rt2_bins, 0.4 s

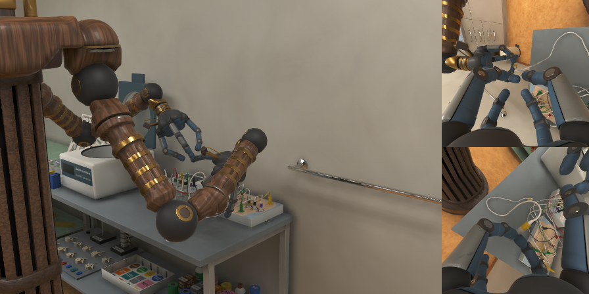R 496 -284 211, 0 71 -70, 100 -1 0, 0, tips 0 -7 163, 121 0 175, 0 8 163, -116 0 177. L 497 -175 322, -1 -71 -70, -70 50 -50, 45, tips 0 32 179, 33 0 179, 0 -32 179, -32 0 179. Base. Camera -650 -1413 755, 71 66 -24, 68 -73 -1

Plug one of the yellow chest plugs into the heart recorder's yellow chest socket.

0 128 128 128 128 128 128 254 128 128 128 125 128 129 128 128 128 128 128 128 128 92 92 128 128 128 196 128 128 128 128 128 128 128 128 128 128 128 128 128 128 128
